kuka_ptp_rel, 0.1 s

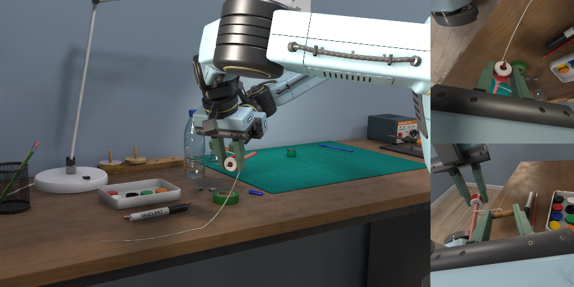R joints 97 61 -122 97 0 38 -106, 483 -193 143, 23 91 -35, 97 -25 0, 39. L joints 97 5 -105 79 -66 60 -38, 443 -101 125, -10 -36 -93, 97 -25 0, 30. Torso joints 193. Camera 209 965 382, 24 -95 -20, -97 -25 1

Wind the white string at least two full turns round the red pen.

R: PTP_REL {A1 -3.91, A2 0.25, A3 1.34, A4 0.36, A5 0.58, A6 -1.04, A7 -3.17}
R: GRIP(32.5)
L: PTP_REL {A1 -0.05, A2 -0.01, A3 0.01, A4 -0.11, A5 0.03, A6 0.04, A7 -0.10}
L: GRIP(23.6)
